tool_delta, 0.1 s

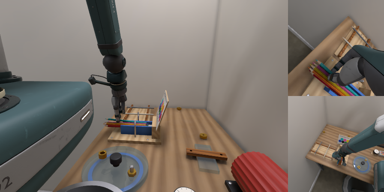R -107 244 559, 0 95 -32, 11 32 94, 0, tips 15 36 125, 16 55 126, 6 43 71. Base. Camera 1184, 0 25 97, 100 0 0

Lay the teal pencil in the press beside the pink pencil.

R500500500500500500500t500498500i500502500m500500500 B500500500
